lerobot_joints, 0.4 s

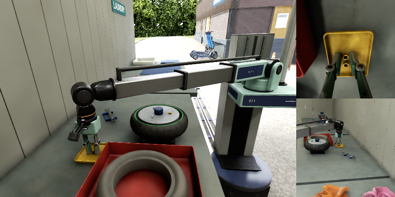R joints 55 92 279 279 0 -92 -56, 631 -834 21, 0 0 -100, 1 -100 0, 19. Torso joints 528. Base. Camera 1134 -547 429, -93 -13 -36, -12 99 -3
{"j1.pos": 55.2, "j2.pos": 91.7, "j3.pos": 278.9, "j4.pos": 278.9, "j5.pos": 0.2, "j6.pos": -91.9, "j7.pos": -55.8, "grip.pos": 20, "t1.pos": 527.8, "forward.pos": 0.0, "left.pos": 0.0, "turn_left.pos": 0.0}

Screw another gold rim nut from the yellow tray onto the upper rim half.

{"j1.pos": 55.2, "j2.pos": 91.7, "j3.pos": 278.9, "j4.pos": 278.9, "j5.pos": 0.2, "j6.pos": -91.9, "j7.pos": -55.8, "grip.pos": 0, "t1.pos": 527.8, "forward.pos": -0.1, "left.pos": 0.0, "turn_left.pos": 0.0}
